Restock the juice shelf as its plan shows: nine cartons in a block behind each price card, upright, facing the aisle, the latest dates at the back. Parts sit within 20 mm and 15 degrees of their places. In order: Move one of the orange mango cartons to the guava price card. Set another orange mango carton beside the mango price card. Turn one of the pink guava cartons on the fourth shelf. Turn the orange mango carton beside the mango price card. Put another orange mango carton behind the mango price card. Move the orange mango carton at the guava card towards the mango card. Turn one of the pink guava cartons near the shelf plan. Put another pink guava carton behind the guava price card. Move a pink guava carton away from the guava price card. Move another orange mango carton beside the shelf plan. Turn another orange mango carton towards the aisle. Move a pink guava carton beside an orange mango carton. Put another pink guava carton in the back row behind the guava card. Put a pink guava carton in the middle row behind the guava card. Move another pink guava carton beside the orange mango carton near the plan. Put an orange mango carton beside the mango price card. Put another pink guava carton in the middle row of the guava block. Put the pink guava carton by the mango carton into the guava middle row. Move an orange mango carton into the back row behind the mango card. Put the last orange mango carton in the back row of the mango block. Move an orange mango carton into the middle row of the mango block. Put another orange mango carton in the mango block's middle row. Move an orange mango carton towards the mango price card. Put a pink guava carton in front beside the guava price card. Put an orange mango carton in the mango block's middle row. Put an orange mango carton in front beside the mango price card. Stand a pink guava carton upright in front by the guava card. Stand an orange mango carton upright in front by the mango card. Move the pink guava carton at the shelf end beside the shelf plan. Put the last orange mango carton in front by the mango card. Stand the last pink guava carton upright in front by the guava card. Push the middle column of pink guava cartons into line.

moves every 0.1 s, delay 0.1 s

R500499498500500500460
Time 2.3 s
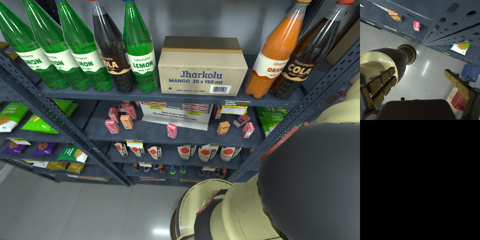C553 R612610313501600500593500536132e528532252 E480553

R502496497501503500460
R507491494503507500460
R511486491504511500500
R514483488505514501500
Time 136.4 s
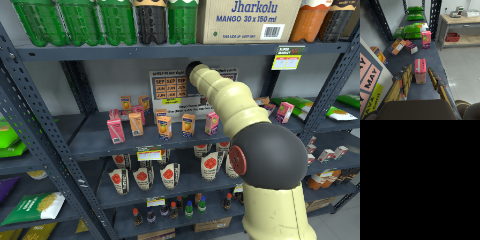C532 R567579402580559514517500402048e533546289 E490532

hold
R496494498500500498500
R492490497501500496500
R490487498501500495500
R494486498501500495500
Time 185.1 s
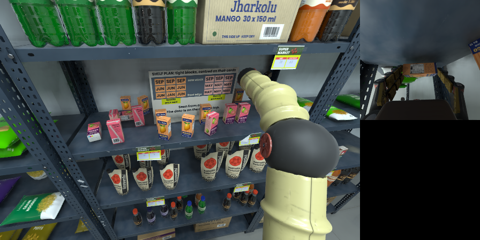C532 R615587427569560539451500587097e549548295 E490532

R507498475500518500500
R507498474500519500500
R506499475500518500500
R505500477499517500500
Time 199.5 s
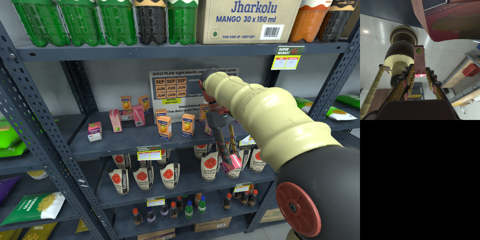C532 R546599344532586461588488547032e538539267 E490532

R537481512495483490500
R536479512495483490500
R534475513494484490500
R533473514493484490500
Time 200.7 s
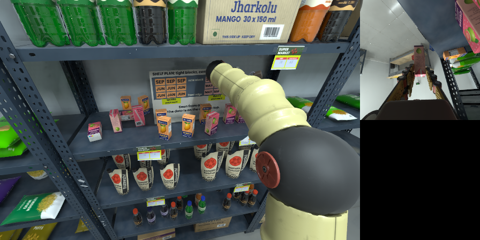C532 R588574372582555481528491595032e539541281 E490532

R521498537496488498500
R516499526498491499500
R509498512499494500500
R503497503
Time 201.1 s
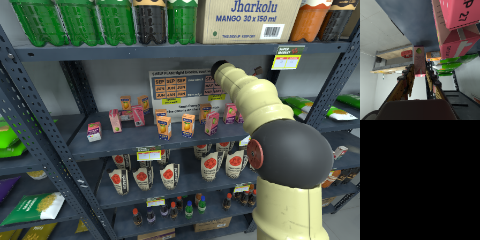C532 R596574388585552491512498599032e540544289 E490532

hold
hold
hold
hold
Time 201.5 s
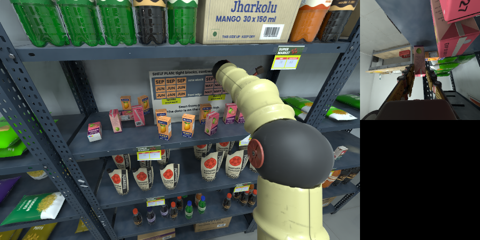C532 R597573389585552493509498600032e540544289 E490532

hold
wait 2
R499498499
R498498499
hold
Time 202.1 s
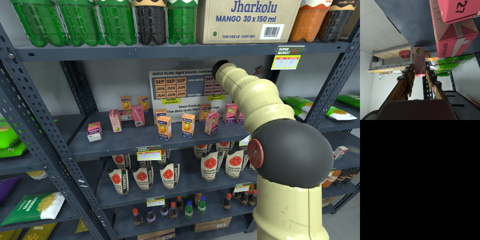C532 R597573390585552493509498600032e540544289 E490532

hold
hold
R502504504500498502500
R504509508499497505500
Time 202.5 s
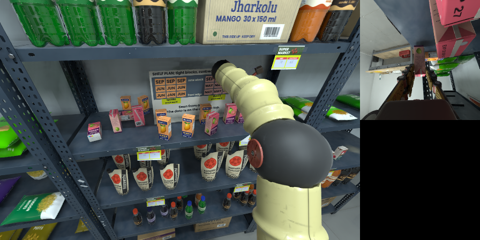C532 R597574390585552493509498600032e540544289 E490532

R503510506499498505500
R501508501500499504516
R500504498
R500502498500500501500
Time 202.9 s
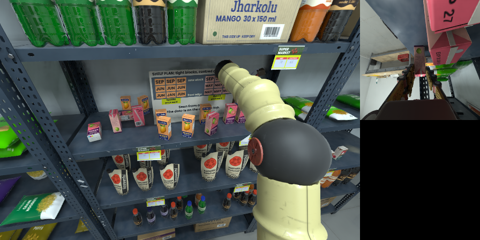C532 R598577392582558495506499600032e541545291 E490532

hold
hold
R500499498500500501500
hold
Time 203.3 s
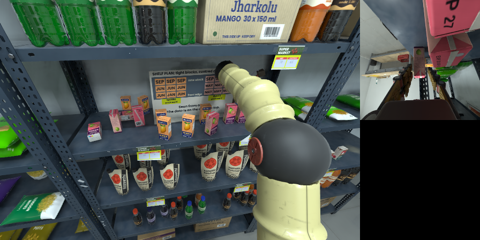C532 R598578392581558495506500600049e541545291 E490532

hold
hold
hold
R495494499500500498500
R490489499500500496500
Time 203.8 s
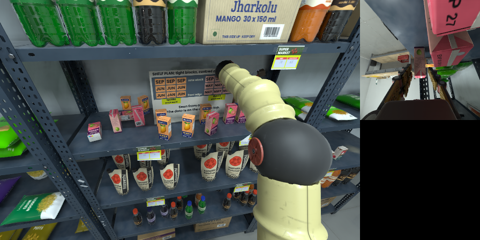C532 R598578392581559495506500600049e541545291 E490532

R485487498501499495500
R482488495502498496509
R479491488504496498500
R477494481507494500500
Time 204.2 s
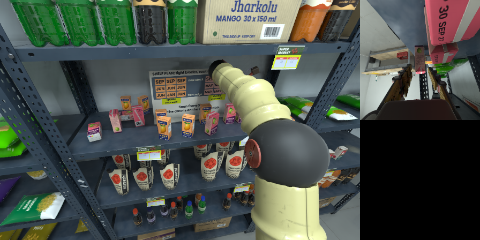C532 R592574392584554497505498600049e539544288 E490532

R474497474509492502500
R470500470511490504500
R469499469512489505500
R470496468512489506500
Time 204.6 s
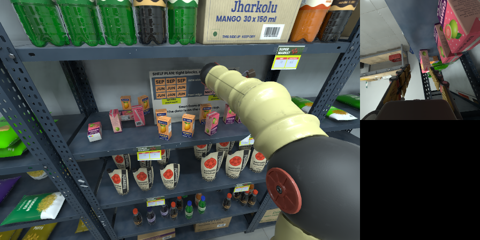C532 R580573382583554515493485599058e538538268 E490532

R471494468511488508500
R472492468511488509500
R473490467511488509500
R473490467511488509500
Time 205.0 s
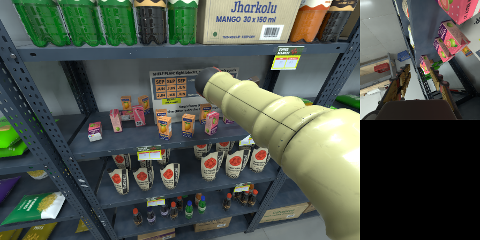C532 R567571369573556539478466591058e543537240 E490532

R473489467510488510500
R474489469509488510500
R478489473508489509500
R484491479506491507500
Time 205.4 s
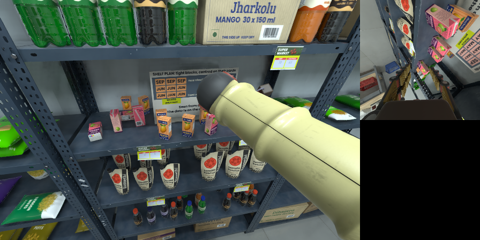C532 R554567355557556560467448579058e553541217 E490532

R492494488503495504500
R498496496
hold
hold
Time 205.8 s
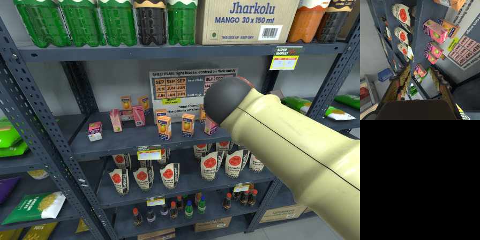C532 R550565349548555568464441573058e558545209 E490532

hold
hold
hold
R502499500
hold
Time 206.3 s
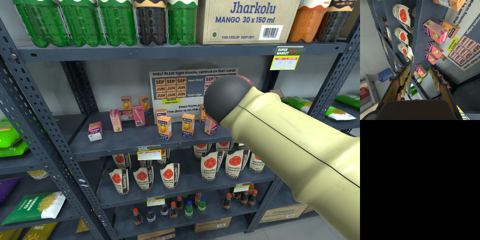C532 R550565349548556568465441573058e558545209 E490532

hold
R501498499
hold
B501497500
B502490500
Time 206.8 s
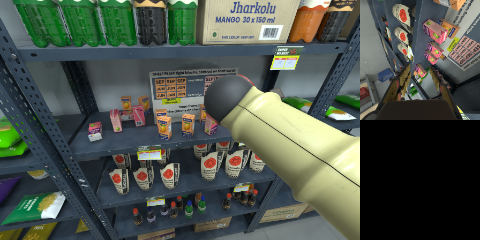C532 R550565350548556568465441573058e558545209 E490532

B505479500
B508467500
B510457501
B512450501
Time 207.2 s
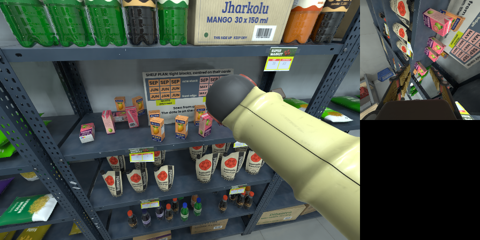C532 R551565350548556568465441573058e557544208 E490532

B514444501
B515439500
B515436500
B515436501
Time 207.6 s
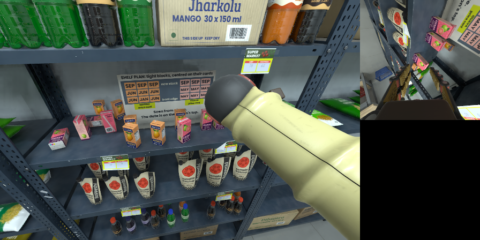C532 R550565350548556568465442573058e555545207 E490532

B515439501
B514444501
B512450500
B510458500
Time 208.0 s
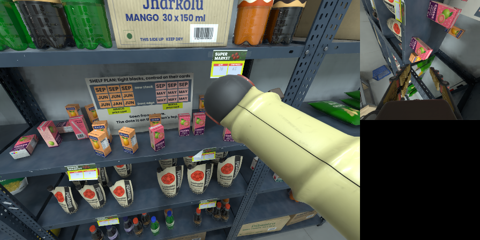C532 R550565350547556568465441573058e555545207 E490532

R499498497 B508468500
B505478500
B502490500
hold
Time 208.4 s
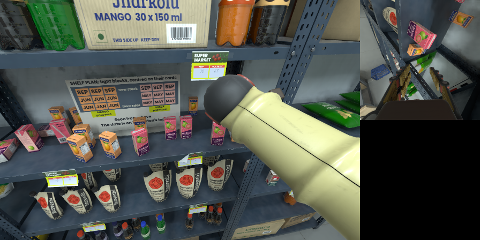C532 R549565349547556568465441573058e557545208 E490532

hold
hold
hold
hold
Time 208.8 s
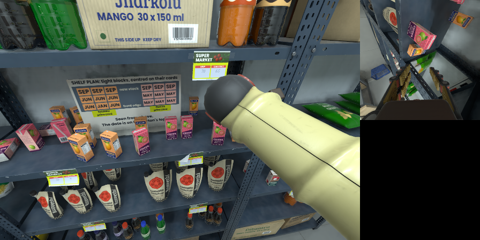C532 R550565349548556568465442573058e558545209 E490532

hold
hold
R499499499500502504500
R497500498500505508500
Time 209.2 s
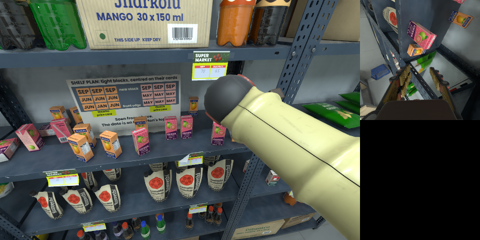C532 R550565349547556568465441573058e558545209 E490532

R495500498499507511500
R494501498498509513500
R493500499499510515500
R493500499499510516500
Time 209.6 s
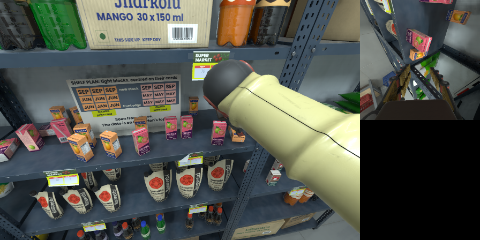C532 R547566349544565561485438577058e556543212 E490532

R493500497499510516500
R492500497499511516500
R492501498498511515500
R492501498498510515500
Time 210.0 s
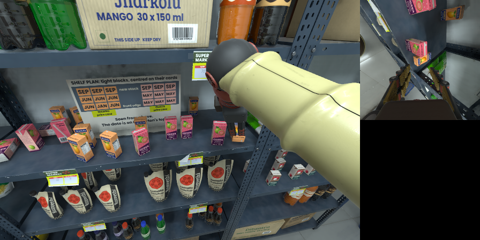C532 R543566348536576554513439578058e553541216 E490532

R493500498499510516500
R492499497499510516500
R492499498498510516500
R492500498498511516500
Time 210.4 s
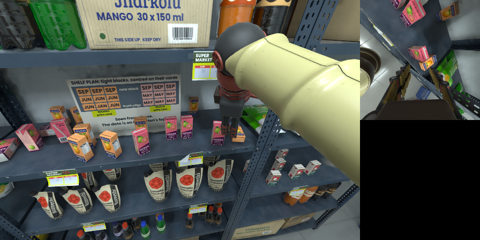C532 R539567348525585547539447575058e549540219 E490532

R492501499499511515500
R492500498499510515500
R492499498498510516500
R492499498498510516500
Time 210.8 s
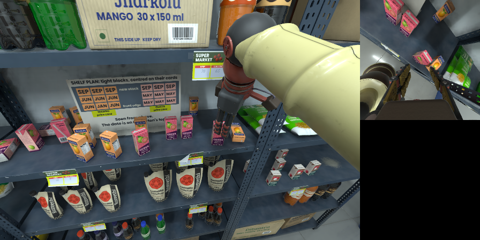C532 R535568347511590542561460568058e547539221 E490532

R492500499499510516500
R491499499499511516500
R491499498498511515500
R492499499498510515500
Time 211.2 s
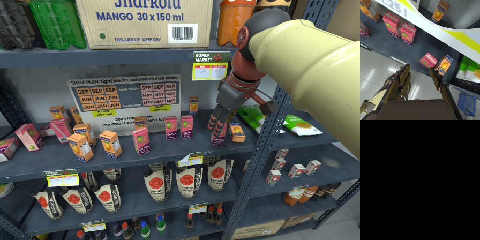C532 R531568347496592539579479557058e544538222 E490532

R492499500498510516500
R492498500498510516500
R492498500498510516500
R492498500498510516500
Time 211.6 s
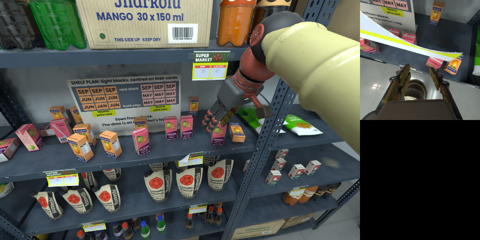C532 R527568348480590538590501544058e542538222 E490532

R491498501498510516500
R491498502498510515500
R492498503498510515500
R493498503498511516500
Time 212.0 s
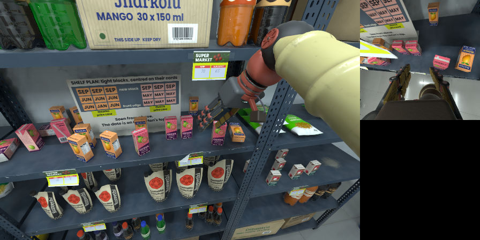C532 R522568349466585540593524529058e540539222 E490532

R493498504498511516500
R493498505497510516500
R493498507497510516500
R494499510497510515500
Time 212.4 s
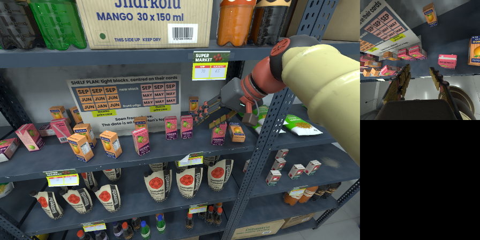C532 R518568351452577543587547513058e538539221 E490532

R494499511497510515500
R495499512497510515500
R496499514496510515500
R497499518496511515500
